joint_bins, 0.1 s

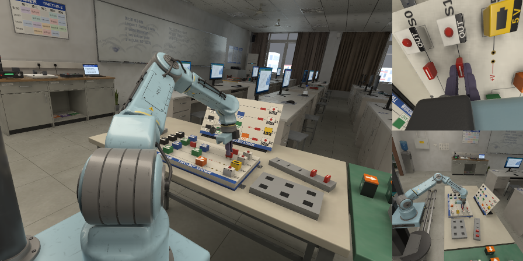R joints -39 65 -55 81 25 69 51, 657 78 58, 1 -19 -98, -100 0 -1, 11. Torso joints 506. Base. Camera -128 -248 415, 80 52 -31, 56 -83 7

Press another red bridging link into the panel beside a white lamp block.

129 130 129 128 129 127 128 0 128 128 128 128
